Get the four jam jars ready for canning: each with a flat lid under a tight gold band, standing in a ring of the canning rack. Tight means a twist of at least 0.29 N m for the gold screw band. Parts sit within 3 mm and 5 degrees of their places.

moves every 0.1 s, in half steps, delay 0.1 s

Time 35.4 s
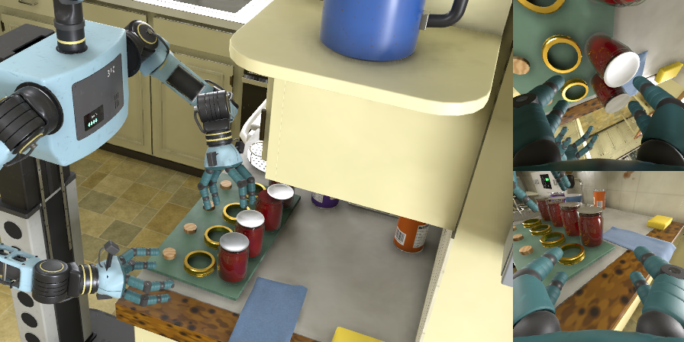C534 R463738507590521538538500408088t519448631i519552631m481552632r481448632e345719518 L497724555521588458586463465084t519550631i519450631m481450631r481550631e486712645

L449504469475392553500e509486469
L449510467475392553500e505488465
L452518462479392552500e496498456
L456532456483392554500e477516444
R498500502 L461548449489402551500e462528435
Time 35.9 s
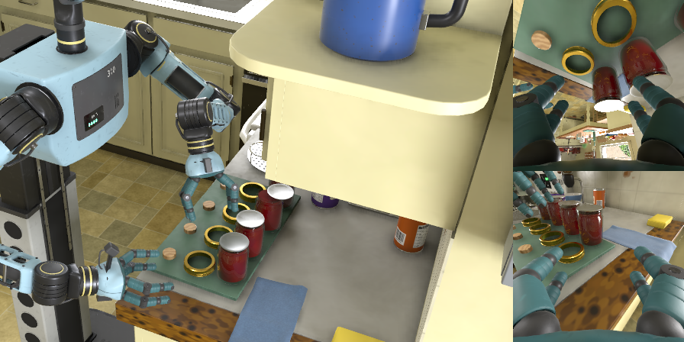C534 R463739506590521538538500408088t519448631i519552631m481552632r481448632e345719518 L488725548521589459592497540084t519550631i519450631m481450631r481550631e487710638

L471566444498420544500
L483572449505442534500
L492564459508462523500
L496546474507478513500
L499526488
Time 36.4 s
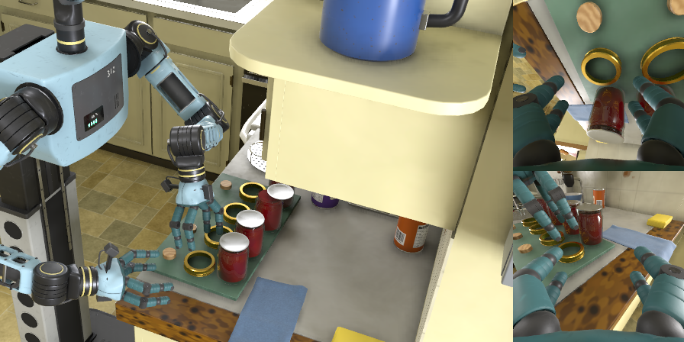C534 R463739506590521537538500408088t519448631i519552631m481552632r481448632e345719518 L482737537515594468556519581084t519550631i519450631m481450631r481550631e480714626

hold
hold
hold
L498500502500500500500
hold
L500506502508500503500
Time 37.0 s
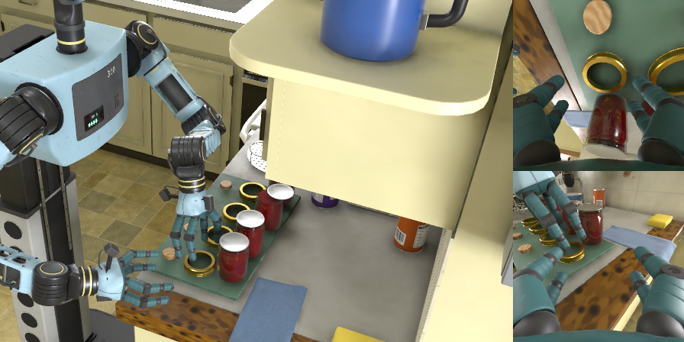C534 R463739506590521538538500408088t519448631i519552631m481552632r481448632e345719518 L482741535514595470551519584084t519550631i519450631m481450631r481550631e479715624

L502514500517500508500
L504522498525500512500
L504530498531500513500
L504534498534500515500e497468450
L502538500534500515500e500464454
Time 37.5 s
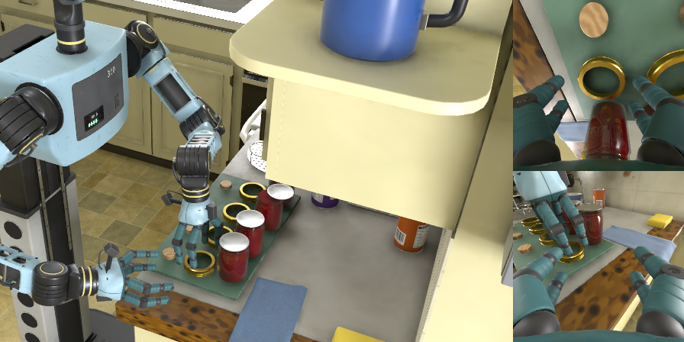C534 R463739506590521537538500408088t519448631i519552631m481552632r481448632e345719518 L483745535507598484550510586084t519550631i519450631m481450631r481550631e478713618

L502536500527500512500e500468462
L502532502519500508500
L500520504
L498510504504500502500
hold
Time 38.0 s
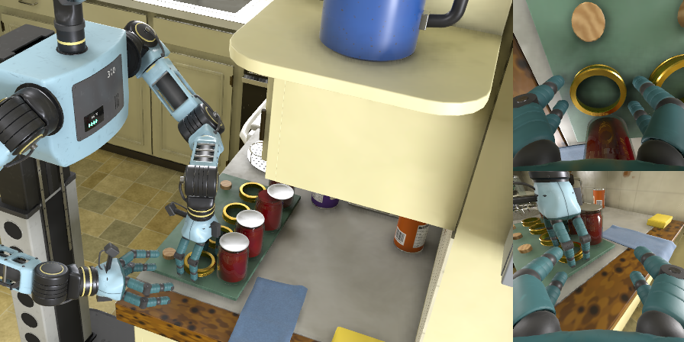C534 R463739506590521538538500408088t519448631i519552631m481552632r481448632e344719518 L483752535500600500550500587084t519550631i519450631m481450631r481550631e478707611

hold
hold
Lt500490500i500510500m500510500r500488500
Lt500488500i500511500m500511500r500487500
Lt500489500i500511500m500511500r500487501
Lt500490500i500511500m500511500r500495500
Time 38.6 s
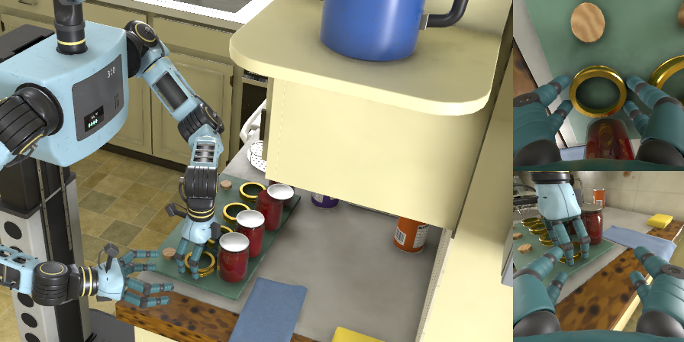C534 R463739506590521538538500408088t519448631i519552631m481552632r481448632e344719518 L483752535500600500550500587066t519540631i519458631m481458631r481540631e478707611

Lt500495500i500504500m500499500r500499500
Lt500498500m500504500r500495500
Lt500495499i500509499m500510499r500488499
Lt500493499i500512499m500514499r500486499
hold
Li500512499
Lr500488498
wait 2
L498474502
L498444502e516474495
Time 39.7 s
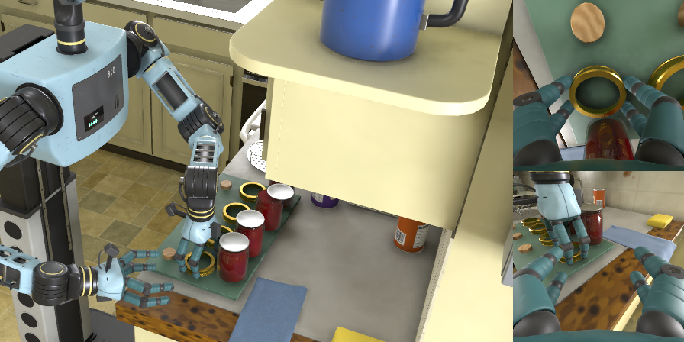C534 R463739506590521538538500408088t519448631i519552631m481552632r481448632e344719518 L483752535500600500550500587060t519537631i519461631m481460631r481537631e478707611

L498406502e525454490
R501498506 L498380502500498500500e535434487
R513502515500506500500 L500366502500496500500e541414486
R529506529498512502500 L508366501500490500500e543398486
R553512551498522502500 L542396494500466500500e535402487
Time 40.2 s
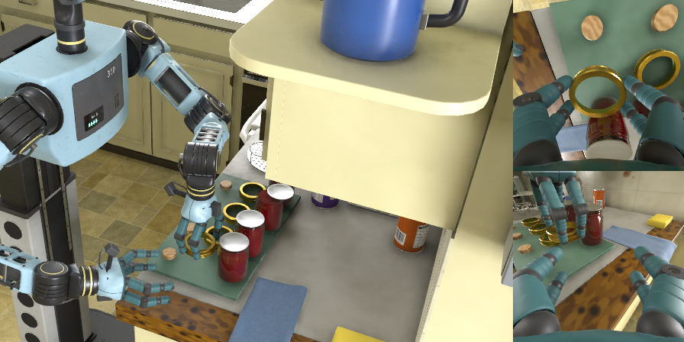C534 R464739507591521537538500407088t519448631i519552631m481552632r481448632e345719518 L483735535500600500549500587060t519537631i519461631m481460631r481537631e483699609

R571516568498528504500 L575434485500442502500
R582520579500532502500e539540529 L598470479500426502500
R586518582500534498500e556558579 L600488477500424500500
R582514581500534496500e566564626 L585496482500436498500
R575510573500530496500e572554644 L561498488498452498500
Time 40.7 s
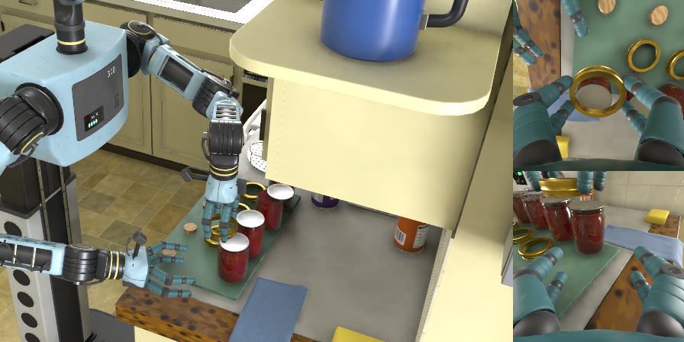C534 R477743518595523520521501402088t519448631i519552631m481552632r481448632e350724522 L496722532499600501516499599060t519537631i519461631m481460631r481537631e486684605

R558508561500524498500 L534500495498472498500
R542506544500516498500
R525504528
L500500500
R503500506500502500500
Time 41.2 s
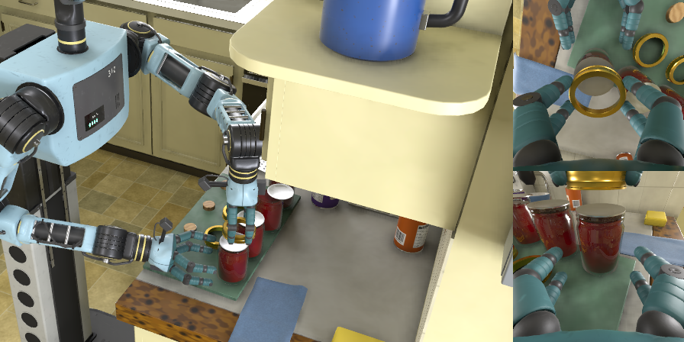C534 R489745529598521505505500400088t519448631i519552631m481552632r481448632e361732544 L504722530500600500495500600060t519537631i519461631m481460631r481537631e484680602

hold
hold
hold
hold
R516502501 L490498499500504500500
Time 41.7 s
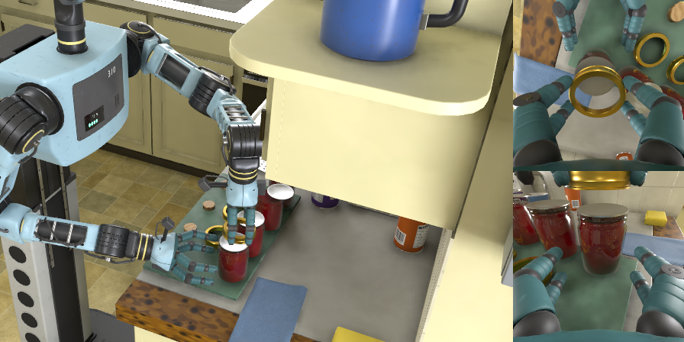C534 R489745529598521504504500400088t519448631i519552631m481552632r481448632e361732546 L505722530500600500495500600060t519537631i519461631m481460631r481537631e484680602

R534506499 L481498494500508500500
R552508497 L481498494
R556508497
R550506497
R540504500
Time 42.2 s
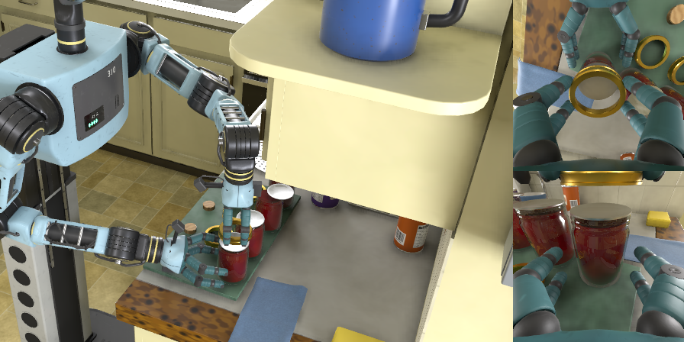C534 R496747529598521504504500400088t519448631i519552631m481552632r481448632e368734546 L502722529500600500498500600060t519537631i519461631m481460631r481537631e484680602

R524502502
hold
hold
hold
hold
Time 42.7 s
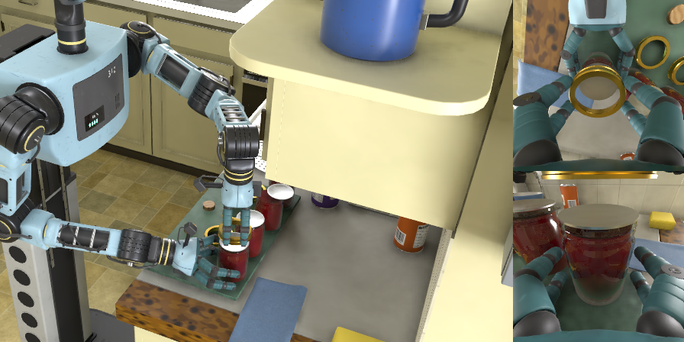C534 R502747529598521504504500400088t519448631i519552631m481552632r481448632e374736546 L502722529500600500498500600060t519537631i519461631m481460631r481537631e484680602

hold
hold
L498498504
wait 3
Rt500511500i500489500m500490500r500511500
hold
Rt500511500i500489500m500490500r500510500
Rt500511500i500489500m500490500r500510500
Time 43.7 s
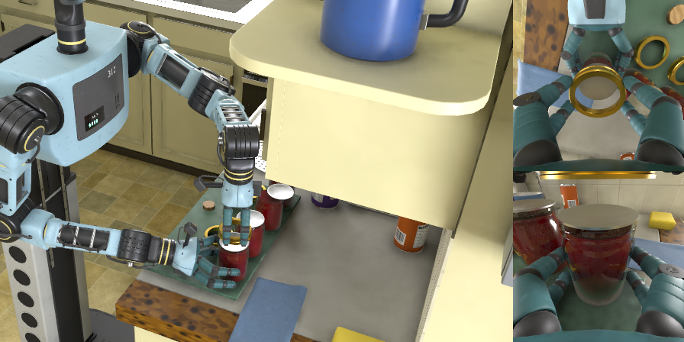C534 R502747529598521504504500400070t519458631i519543631m481544632r481456632e374736546 L502722529500600500498500600060t519537631i519461631m481460631r481537631e484680602

Rt500505500i500491500m500490500r500510500
Rt500501500i500497500m500499500r500502500
Rt500504499i500492499m500494499r500507499
Rt500508499i500488499m500490499r500511499
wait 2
Rt500509499i500485498m500487499r500513499 L496516502t500492499i501515498m501515498r501485498
Rt500515498i500476496m500479497r500522497 L496530502t500486498i501524496m501524496r501477496
R498498502t500516498i500474495m500476496r500525496 L496536502t500484498i501526495m501527495r501474495
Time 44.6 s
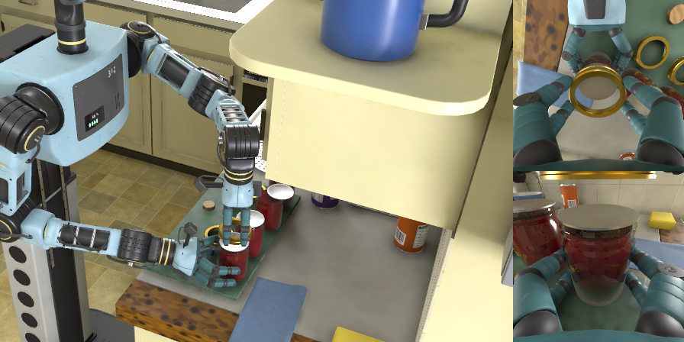C534 R502747529598521504504500400063t519461631i519540631m481540631r481460631e374736546 L502722529500600500498500600060t519537631i519461631m481460631r481537631e484681602

L496532502t499484497i501526495m501526495r501474494
Rm500476496 L496526502i501526495m501526495r501474494
L496520502i501526495m501526495r501474494
L498514502i501526495m501526495
hold
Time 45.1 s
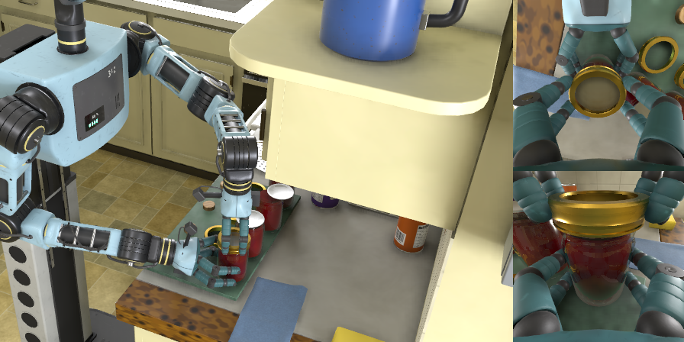C534 R502747529598521504504500400062t519462631i519539631m481539631r481460631e374736547 L502729529500600500498500600058t519536631i519462631m481461631r481536631e483684602

hold
hold
R498498502500496500500 L498502502500536500500
R498498500500492500500 L498502502500574500500
R498498500500488498500 L498502502500610500500
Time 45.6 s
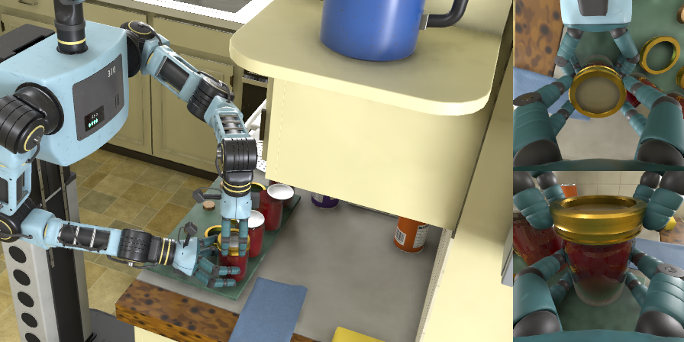C534 R502747529598521504505500400062t519462631i519540631m481539631r481461631e374736546 L502729529500600500502500600058t519536631i519462631m481461631r481536631e483684602

R498498500500484498500 L500502502500632500500
R498498500500484498500 L500502502500642500500
R498498500500482500500 L498502502500646500500
R500498502500482500500 L498502502502648500500
R500498500500482500500 L498502502500648500500
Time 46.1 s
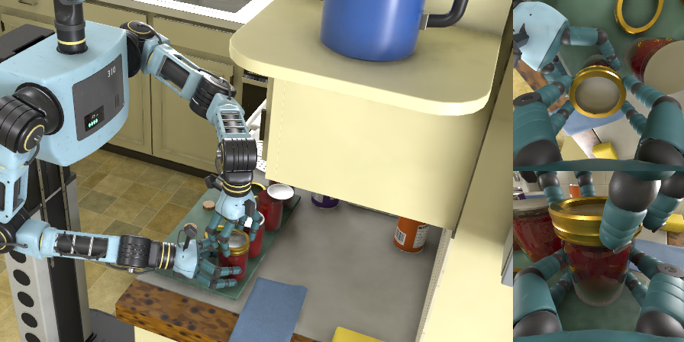C534 R502747529597521514514500401062t519462631i519539631m481539631r481460631e373736536 L502730529500600500576500565058t519536631i519462631m481461631r481536631e485682603

R500498500500482500500 L498502502500648500500
R500498500500482500500 L498502502500648500500
R500498500500482498500 L498502502500648500500
R500498500500484498500 L498502502500648500500
R502498500500484498500 L498502502500648500500
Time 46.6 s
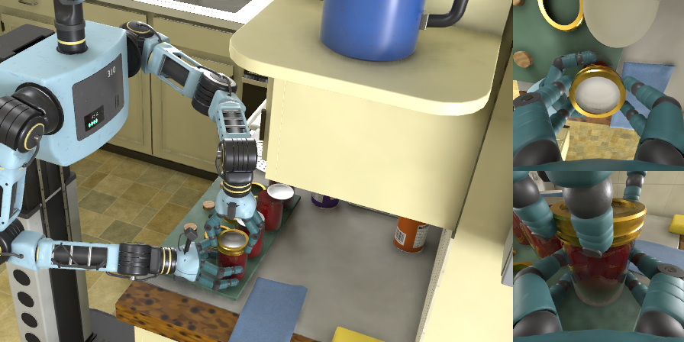C534 R501747529594521525526500403061t519462631i519539631m481539631r481460631e373735525 L502730529500600500595500469058t519536631i519462631m481461631r481536631e485680604

R502498500500484500500 L498502502500648500500
R502498498500482500500 L500502504500648498500e500502498
R500498498500482500500 L498502504500648498500
R500498498500482500500 L498502504500648498500
R500500498500482500500 L498502504500648500500
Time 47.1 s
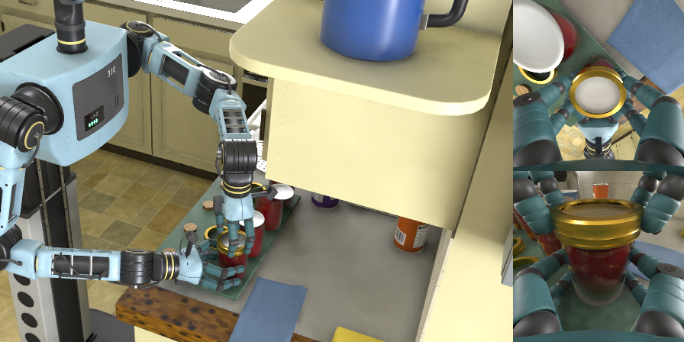C534 R502747529591521536536500407062t519462631i519539631m481539631r481460631e375734518 L502730529500600500524500403058t519536631i519462631m481461631r481536631e486679604

R500498498500484500500 L498502502500648500500
R500498498500484498500 L500502502500646500500
R498500498500484498500 L500502502500646500500
R498498498500482500500 L500502504500646500500
R498500498500482500500 L500502504500648500500
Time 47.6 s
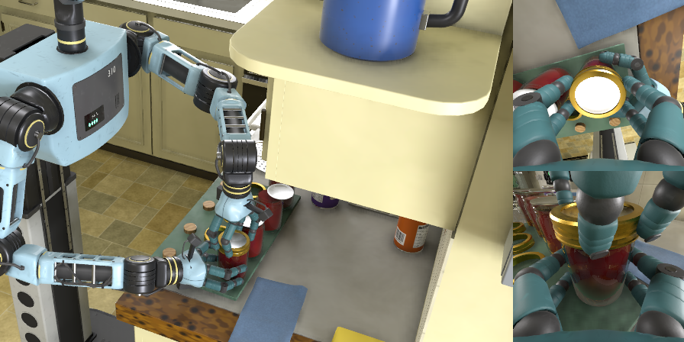C534 R502747529587521546547500411062t519462631i519539631m481539631r481460631e378733514 L502730529500600500430500428058t519536631i519462631m481461631r481536631e486677604

R498498500500482500500 L500502504500648500500
R498498500500482500500 L500502504500648500500
R498498500500482500500 L500502504500648500500
R498500500500482500500 L500502504500648500500
R498498500500484498500 L500502504500644500500
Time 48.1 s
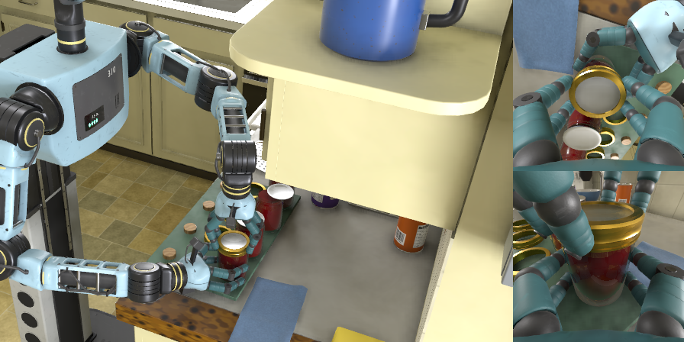C534 R502747528581521555557500418062t519462631i519539631m481539631r481460631e382732510 L502731528500600500402500522058t519536631i519462631m481461631r481536631e486676604

R498498502500484500500 L500502504500630500500
R498498502500486500500 L500502504500614500500
R498498502500488500500 L500502504500588500500
L500502504500566500500
L500502504500540500500
